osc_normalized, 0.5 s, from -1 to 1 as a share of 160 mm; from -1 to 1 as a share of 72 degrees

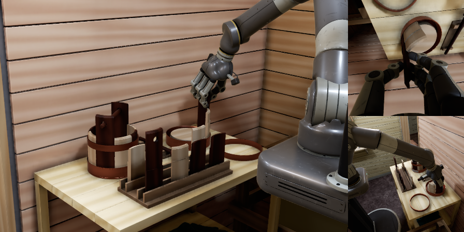R 672 -277 163, 41 2 -91, 17 98 10, 4, tips 0 -17 176, 30 14 178, 0 11 178, -30 15 178. Base. Camera -373 1008 630, 65 -69 -31, -73 -69 2

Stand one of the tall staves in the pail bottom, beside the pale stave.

[0.000, 0.000, 0.000, 0.000, 0.000, 0.000, 0.73, 0.000, -0.042, 0.003, 0.000, 0.055, 0.003, 0.000, 0.073, 0.002, 0.000, 0.049, 0.003, 0.000, 0.000, 0.000]
